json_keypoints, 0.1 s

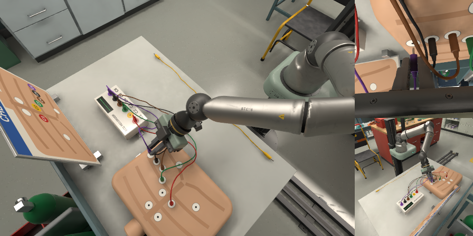R 678 -171 114, 68 -19 -71, 26 96 -1, 11. Camera 766 24 741, -32 -32 -89, -74 67 2
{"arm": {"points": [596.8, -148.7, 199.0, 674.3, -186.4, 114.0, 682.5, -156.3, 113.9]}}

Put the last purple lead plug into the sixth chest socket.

{"arm": {"points": [597.5, -146.1, 192.2, 675.9, -180.3, 107.5, 681.2, -161.0, 107.0]}}
